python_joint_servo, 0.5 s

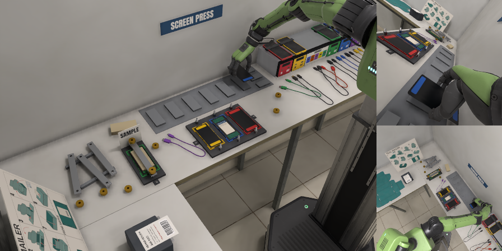R joints -52 61 38 51 62, 63 -663 70, 1 0 -100, 100 -2 1, 61, tips 15 7 125, 24 84 126, 6 83 125, -10 40 63. Torso joints 839. Base. Camera 1011 445 1128, -36 -61 -70, -86 52 -1
arm.servo_j([-0.911, 1.060, 0.666, 0.894, 1.077])
arm.gripper.move(0.061)
arm.move_thumb(0.015, 0.007, 0.125)
arm.move_index(0.024, 0.084, 0.126)
arm.move_middle(0.006, 0.083, 0.125)
arm.move_ring(-0.010, 0.040, 0.063)
torso.move(0.839)
base.move(0.000, 0.000, 0.000)

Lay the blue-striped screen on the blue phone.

arm.servo_j([-0.906, 1.053, 0.648, 0.913, 1.069])
arm.gripper.move(0.057)
arm.move_thumb(0.015, 0.009, 0.125)
arm.move_index(0.024, 0.083, 0.126)
arm.move_middle(0.006, 0.082, 0.125)
base.move(0.071, 0.000, 0.000)
